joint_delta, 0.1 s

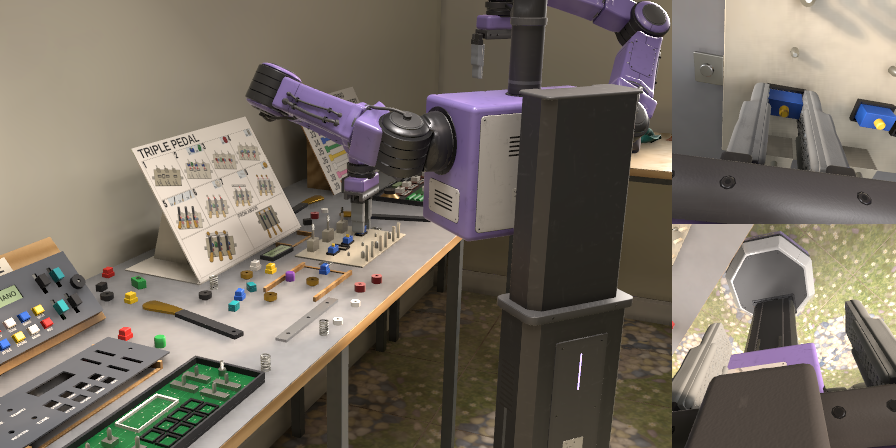R joints 141 44 86 110 87 135 -158, 333 -131 386, 0 0 -100, 0 -100 0, 94. L joints 113 38 53 112 -60 -75 127, 453 146 26, 0 0 -100, -65 76 0, 25. Torso joints 687. Base. Camera -1207 917 597, 88 -37 -30, -39 -92 0

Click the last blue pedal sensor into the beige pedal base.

L500500500500500500500515 B500500500
